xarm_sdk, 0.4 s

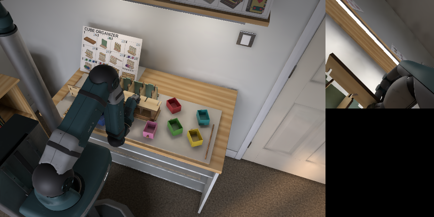R 96 537 238, 7 93 -37, 6 36 93, 0, tips 14 22 125, 20 35 106, 5 36 103. Base. Camera 454 -182 1108, -19 62 -76, 94 33 3
arm.set_servo_cartesian([96.4, 536.7, 238.3, 111.6, -1.6, 174.8])
arm.set_gripper_position(0)
arm.move_thumb(13.8, 21.9, 124.9)
arm.move_index(20.0, 35.3, 106.3)
arm.move_middle(4.9, 35.9, 103.4)
base.move(0.0, 0.0, 0.0)

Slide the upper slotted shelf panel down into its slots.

arm.set_servo_cartesian([120.3, 537.7, 179.7, 113.6, -1.7, 172.3])
arm.move_thumb(15.0, 34.9, 122.4)
arm.move_index(19.8, 30.8, 102.4)
arm.move_middle(4.6, 33.1, 101.2)
base.move(0.2, 0.0, 0.0)
